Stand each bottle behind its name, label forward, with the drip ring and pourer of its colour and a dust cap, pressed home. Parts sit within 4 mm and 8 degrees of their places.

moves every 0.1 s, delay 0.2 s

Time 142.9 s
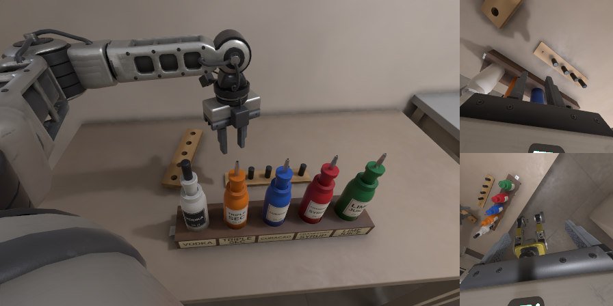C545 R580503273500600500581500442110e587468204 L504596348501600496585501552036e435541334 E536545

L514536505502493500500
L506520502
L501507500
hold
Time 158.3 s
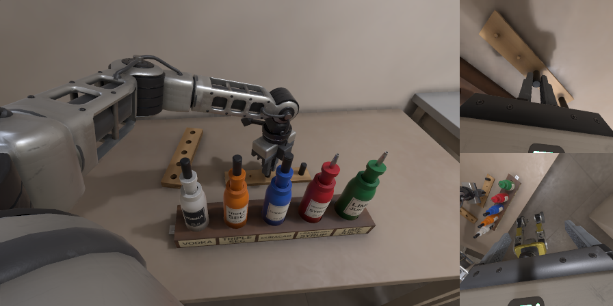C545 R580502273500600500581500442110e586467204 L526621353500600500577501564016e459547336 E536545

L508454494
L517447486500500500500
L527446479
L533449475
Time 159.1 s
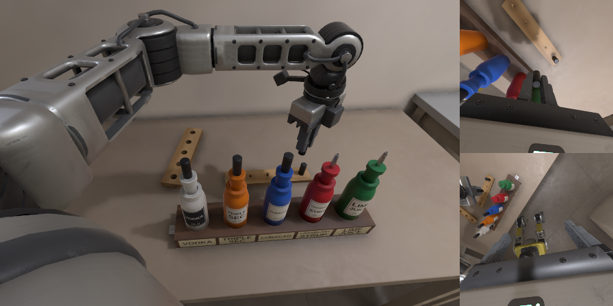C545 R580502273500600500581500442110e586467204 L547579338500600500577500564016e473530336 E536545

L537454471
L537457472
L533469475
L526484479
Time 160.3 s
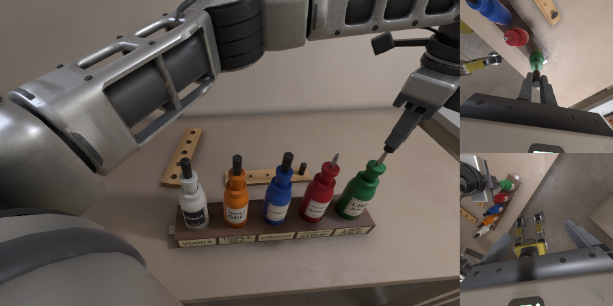C545 R580502273500600500581500442110e586467204 L569563321500600500577500564016e498520324 E536545

L500511501
L500517501
L500520500
L500520500
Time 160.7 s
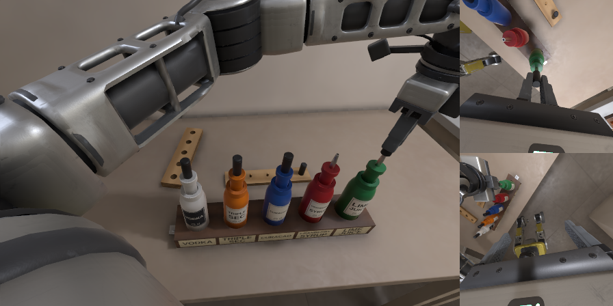C545 R580502273500600500581500442110e586467204 L569569321500600500577500564016e498522325 E536545

L500520500
L500519500
L500515500
hold
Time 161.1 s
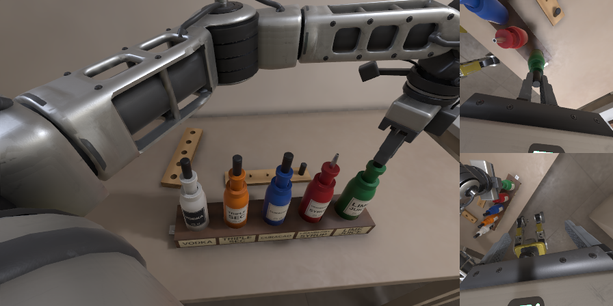C545 R580502273500600500581500442110e587467205 L569574321501600500577499564016e497526326 E536545

hold
hold
L500508500
L500502500500500501516
L500501500
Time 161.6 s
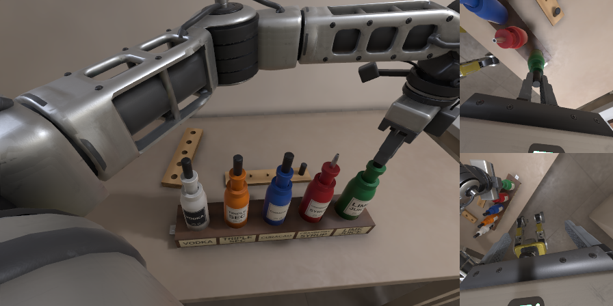C545 R580502273500600500581500442110e587467205 L570574321501600500577499564016e498525326 E536545

hold
hold
L500496500
L500484500
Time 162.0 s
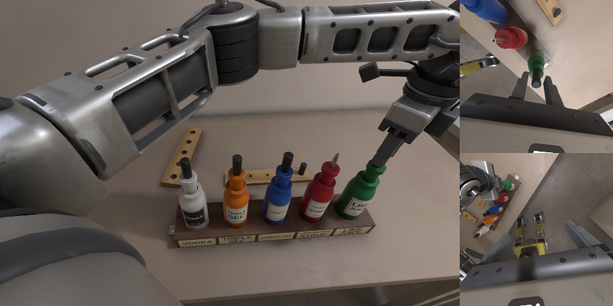C545 R580502273500600500581500442110e586467204 L569574321500600500577500564032e498525325 E536545

L499471500
L498467503
L497472507499500500504
L494489513
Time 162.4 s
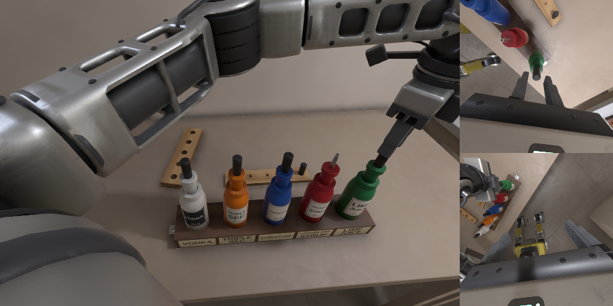C545 R580502273500600500581500442110e586467204 L569564321500600501577500564032e498520325 E536545

L491508517500500500500
L489524522
L487532525
L485541530
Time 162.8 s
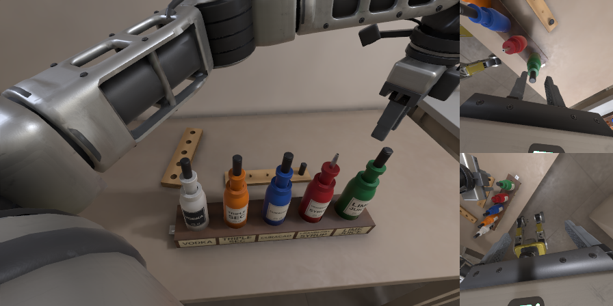C545 R580502273500600500581500442110e586467204 L565567330500600500577500564036e494521327 E536545

L483549534
L482553536
L482553535
L483553533
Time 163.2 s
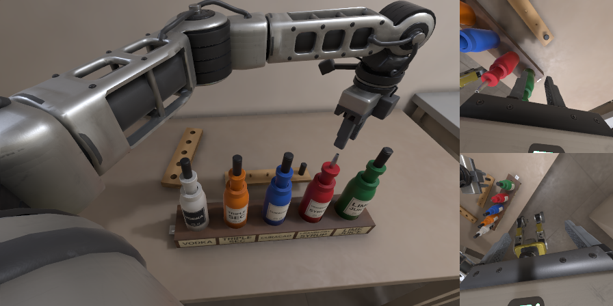C545 R580502273500600500581500442110e586467204 L558585342500600500577500564036e487531331 E536545

L485553529
L490547520
L494537511
L498520504
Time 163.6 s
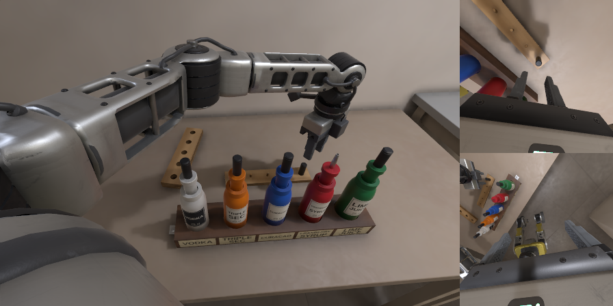C545 R580502273500600500581500442110e586467204 L552607355500600500577500564036e484542331 E536545

hold
hold
hold
L500500500
hold
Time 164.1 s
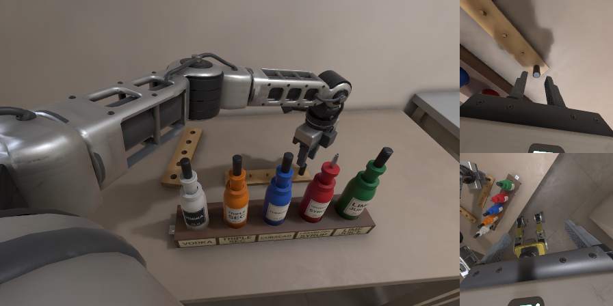C545 R580502273500600500581500442110e586467204 L551613356500600500577500564036e485544331 E536545

L500509500
L500524500
L500527500
L500516500
L500505500500500500464
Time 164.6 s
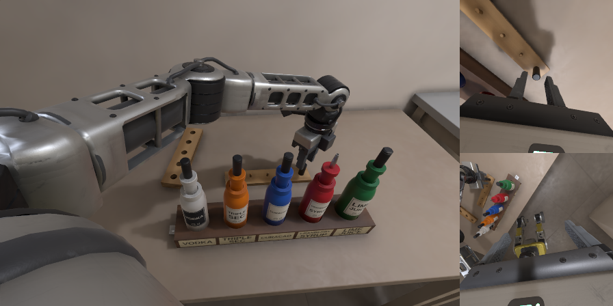C545 R580502273500600500581500442110e586467204 L551620356500600500577500564036e486548329 E536545

L500501500
hold
hold
L500493500
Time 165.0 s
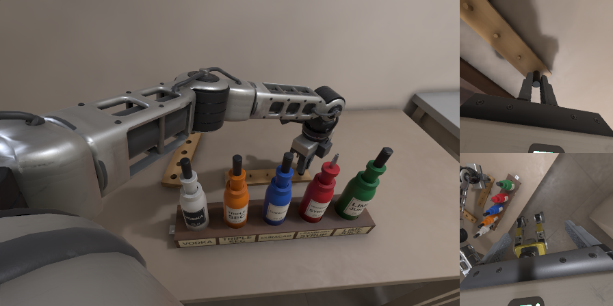C545 R580502273500600500581500442110e586467204 L551622356500600500577500564016e487549329 E536545

L500479500
L497463498
L490452493
L483446487
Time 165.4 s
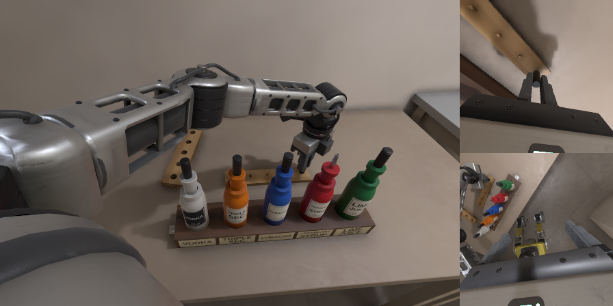C545 R580502273500600500581500442110e586467204 L551616355500600500577500564016e484544331 E536545

L477446480
L476449473
L479450468
L486451464e485475503
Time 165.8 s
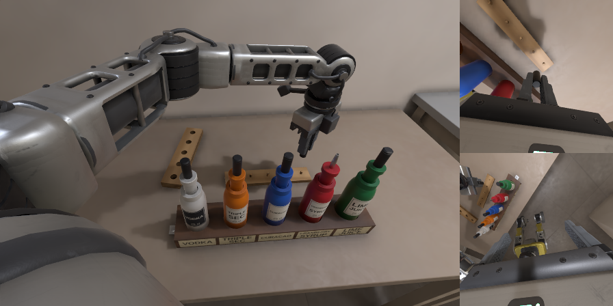C545 R580502273500600500581500442110e587467204 L542590347501600501577499564016e470534337 E536545

L495451462e496474500
L505452461
L514454462
L518462467
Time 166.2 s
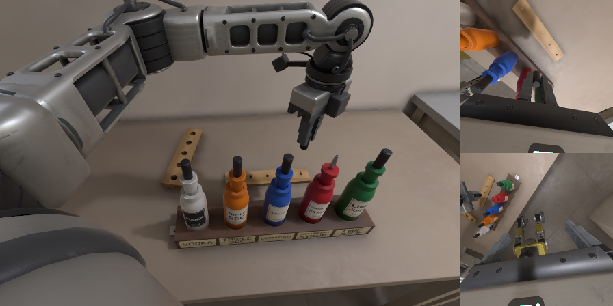C545 R580502273500600500581500442110e587467204 L539569331500600500577500564016e468523337 E536545

L517478475
L513496484
L507513493
L502518498
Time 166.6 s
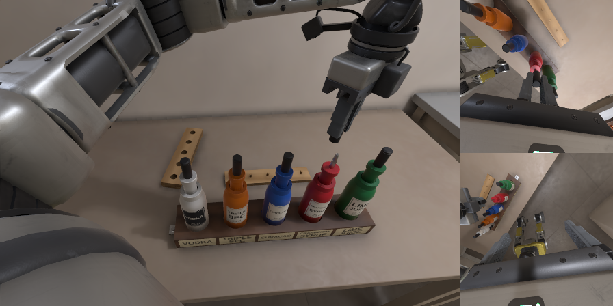C545 R580502273500600500581500442110e586467204 L546558321500600500577500564016e477518334 E536545

L500510500
L500502500
hold
hold
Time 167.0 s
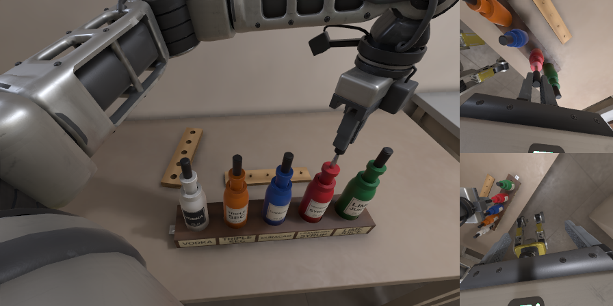C545 R580502273500600500581500442110e586467204 L547563320500600500577500564016e477520334 E536545

L500502500
L500504500
L499509500
L499513500
L500515500
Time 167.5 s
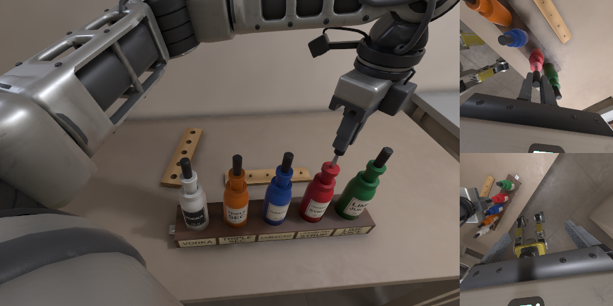C545 R580502273500600500581500442110e586467204 L547564320500600500577500564016e477521335 E536545

L500515500
L500516500
L500515500
L500515500
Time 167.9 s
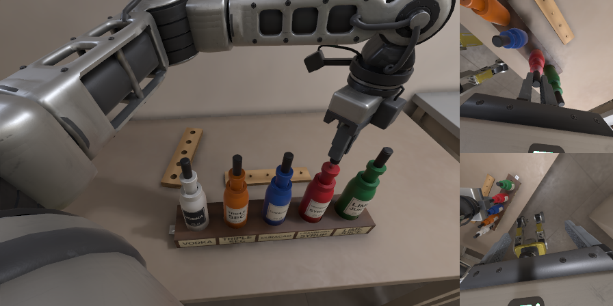C545 R580502273500600500581500442110e586467204 L547572319500600500577500564016e477524335 E536545

L500515500
L500516500
L500516500
hold
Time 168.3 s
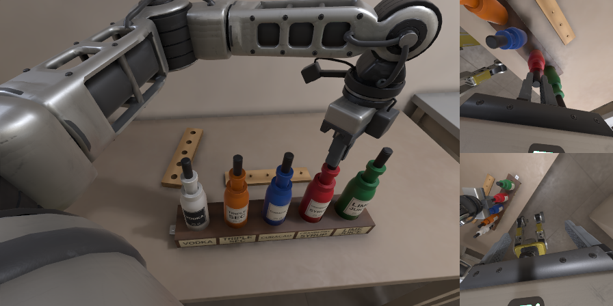C545 R580502273500600500581500442110e587467205 L547574320501600501577499564016e477525336 E536545

hold
L500508500
L500502500499500501516
L500501500
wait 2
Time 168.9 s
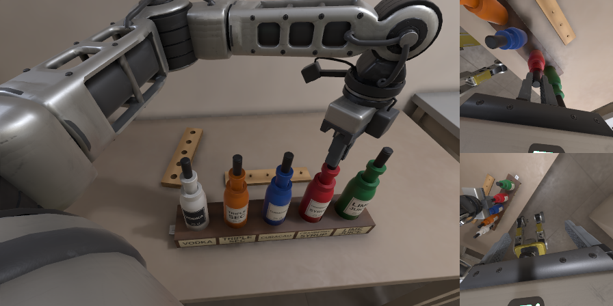C545 R580502273500600500581500442110e586467204 L547574320500600500577500564032e476525335 E536545

L500496500
L500486500
L499474500500500500540
L496466497500500500540
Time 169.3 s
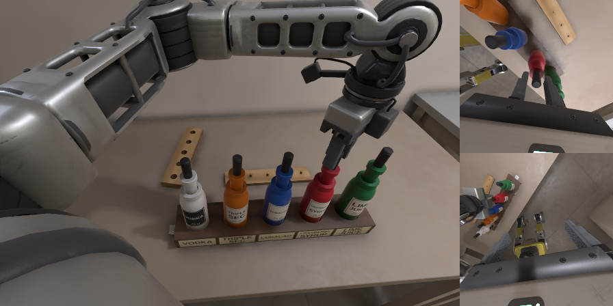C545 R580502273500600500581500442110e586467204 L547573320500600500577500564032e476524335 E536545

L490464493500500500540
L476468486501500500538e484479501
L465474479e472475502
L464483479e473480501
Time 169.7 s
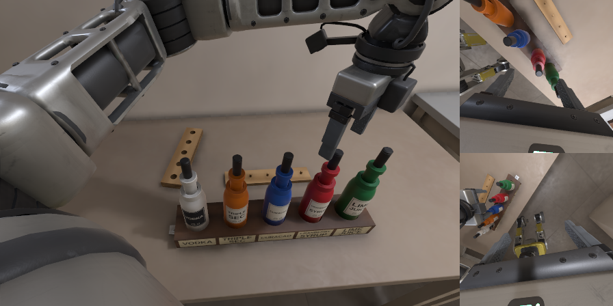C545 R580502273500600500581500442110e586467204 L543558317500600500577500564107e473516335 E536545

L472491483
L485497491
L495499497
hold
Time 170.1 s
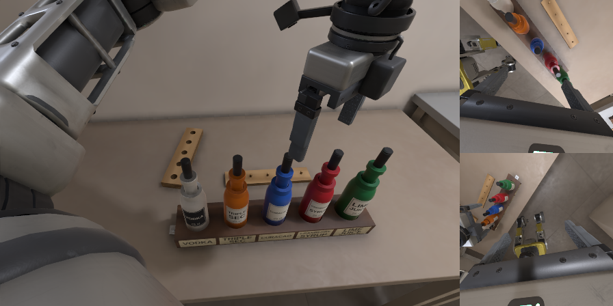C545 R580502273500600500581500442110e587467204 L530552309500600501577499564110e464511335 E536545

hold
hold
hold
hold
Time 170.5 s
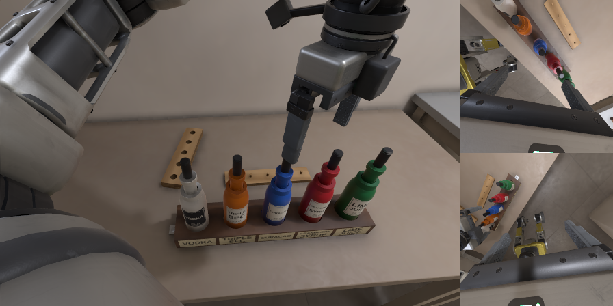C545 R580502273500600500581500442110e586467204 L530552309500600501577500564110e464511335 E536545

hold
hold
hold
hold
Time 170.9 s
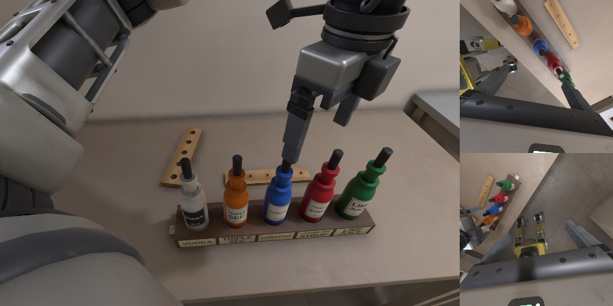C545 R580502273500600500581500442110e586467204 L530552309500600500577500564110e464511335 E536545

done
